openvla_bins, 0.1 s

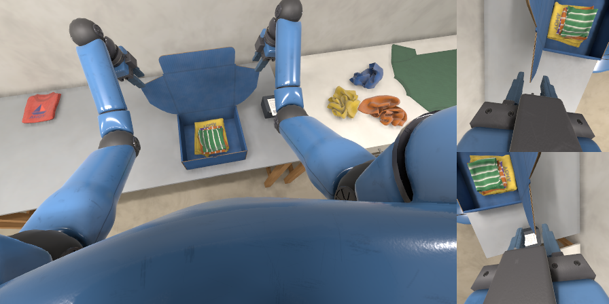R 120 -362 755, -26 22 94, -17 -97 18, 38. L -345 -283 720, 18 17 97, 18 96 -20, 37. Base. Camera 1734, 0 -40 -92

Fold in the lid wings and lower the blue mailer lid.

125 129 133 121 127 127 103 130 129 133 121 131 127 100 128 128 128
